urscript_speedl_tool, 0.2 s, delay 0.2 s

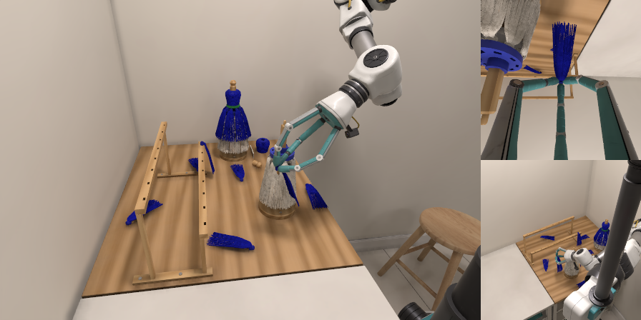R 90 309 529, -70 67 -23, -8 -39 -91, 6, tips 0 -11 199, 9 6 199, -5 3 197. Base. Camera 518, 0 49 87, 100 -1 0

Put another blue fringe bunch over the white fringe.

speedl(in_tool([-0.024, -0.176, -0.097, -0.18, 0.04, -0.45]), a=5)
rq_move(255)
set_thumb([0.000, 0.000, 0.000])
set_index([0.000, 0.000, 0.000])
set_middle([0.000, 0.000, 0.000])
set_base([0.000, 0.000, 0.00])
